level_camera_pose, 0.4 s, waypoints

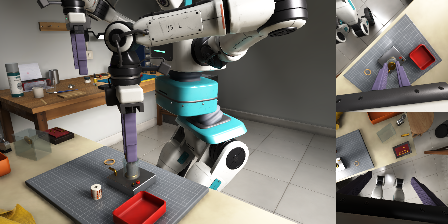R -287 114 820, 0 100 0, -42 0 91, 128. L -90 271 522, 0 100 0, 31 0 -95, 25. Base. Camera 364, 0 31 95, 100 1 0
R428529455500600500458500591128 L477568381500600500531500405025 B500500500

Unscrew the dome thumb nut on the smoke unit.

L477568381500600500596500471000
